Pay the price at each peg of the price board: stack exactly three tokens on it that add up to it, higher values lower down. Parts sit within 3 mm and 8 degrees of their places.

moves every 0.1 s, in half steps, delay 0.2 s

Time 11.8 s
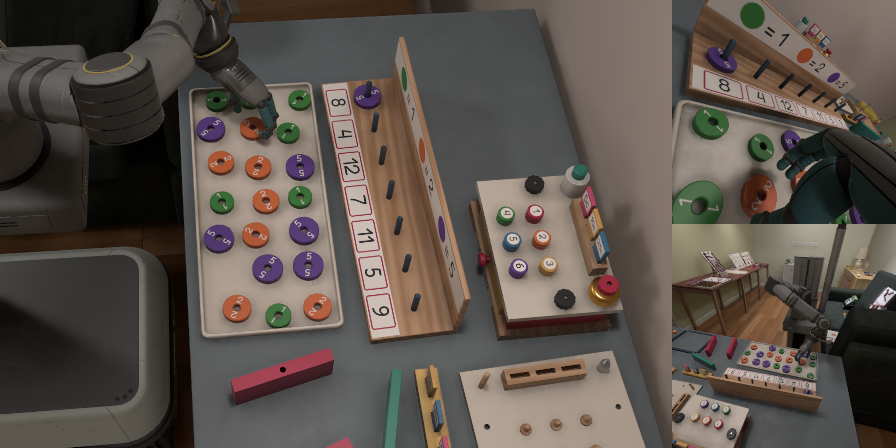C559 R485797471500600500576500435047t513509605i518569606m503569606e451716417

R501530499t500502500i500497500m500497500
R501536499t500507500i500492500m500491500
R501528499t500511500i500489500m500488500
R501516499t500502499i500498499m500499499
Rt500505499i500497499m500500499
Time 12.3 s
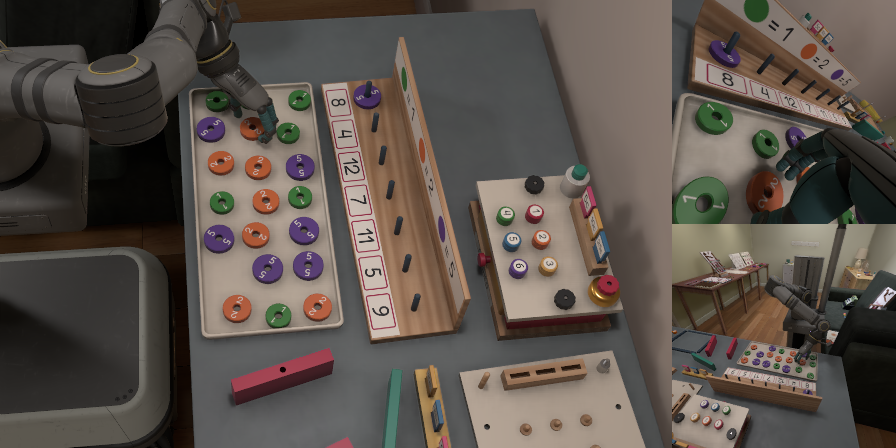C559 R486801471500600500576500435038t513513605i518564606m503564606e453719418

Rt501510498i500494499m500499499
R500498500t501511498i500493499
R503474500t501511498i500492498m500496499
R507450502i500491498e486482491
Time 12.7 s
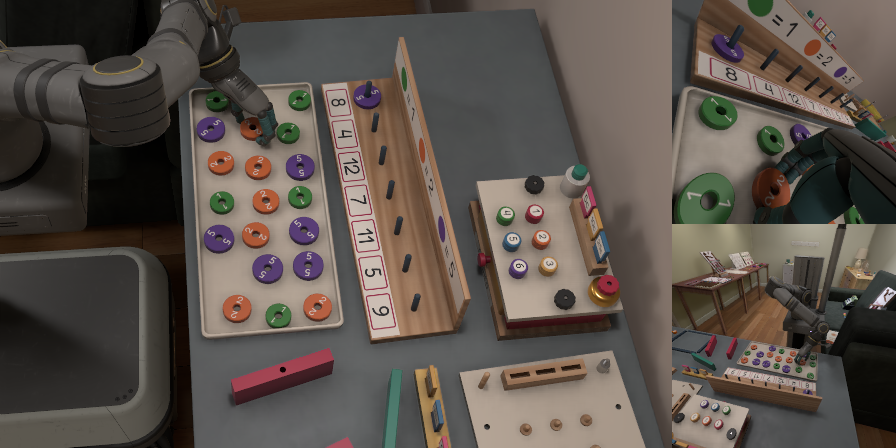C559 R486802471500600500576500435034t513516604i518563605m503562605e453719418

R529430508e486478494
R553426516
R585434528
R609448536
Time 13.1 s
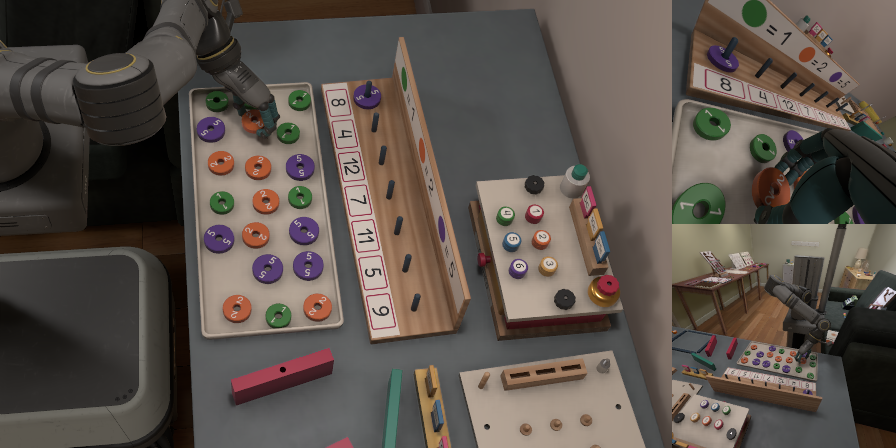C559 R488795472500600500576500435033t513516604i518562605m503561605e451716417

R626464542
R634478545
R634490545
R630498544
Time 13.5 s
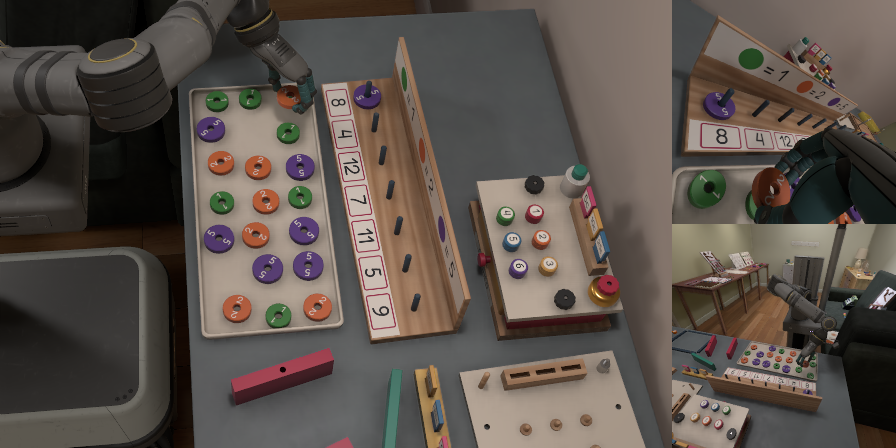C559 R508786478499600500576501435033t513516604i518562605m503561605e455717425

R613506537
R592510529
R559508519
hold
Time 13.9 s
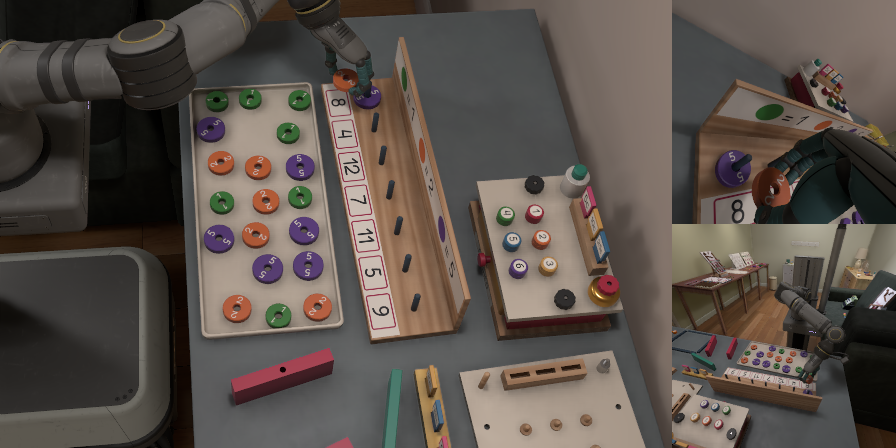C559 R527786485499600500576501435033t513516604i518562605m503561605e460724438

R510502502
hold
hold
hold
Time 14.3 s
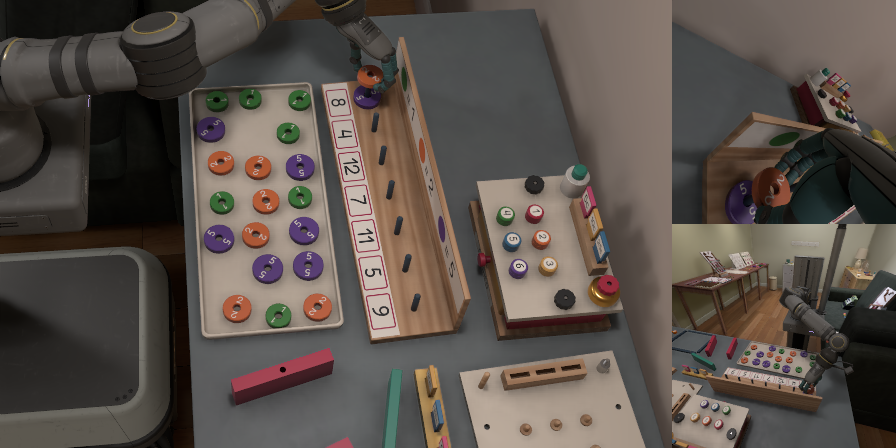C559 R531787486500600500576500435033t513516604i518562605m503561605e461726441

R499510499
R499524499
R499536499
R499540499e506528497
R499538499e507530499
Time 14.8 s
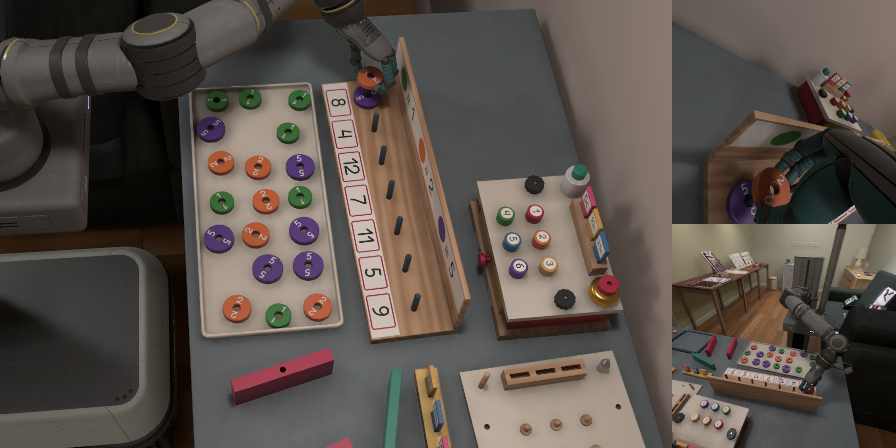C559 R530789486500600500576500435033t513516604i518562605m503561605e461727441

R499534499t501508499i499494499e506530497
R500526500t500503500i500498500m500499500
R500518500t500499500i500501500m500501500
Rt500499500i500501500m500502500
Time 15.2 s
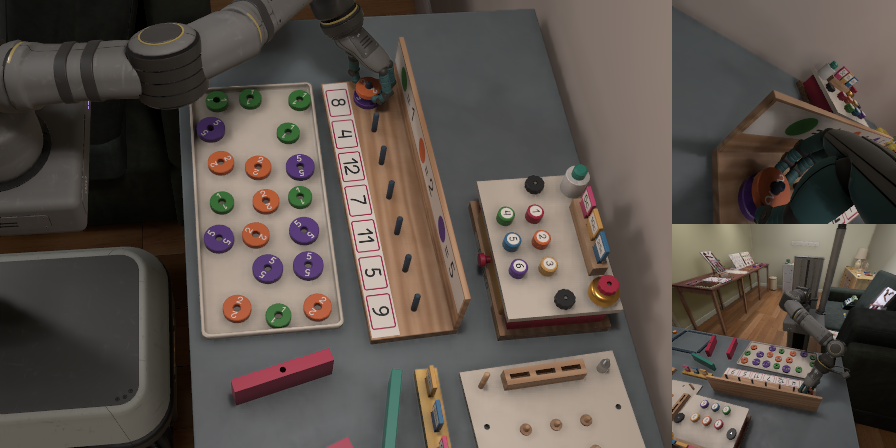C559 R530795486500600500576500435033t513516604i518562605m503561605e462732440

Rt500498500i500502500m500502500
Rt500498500i500502500m500503500
Rt500495500i500505500m500506500
Rt500496500
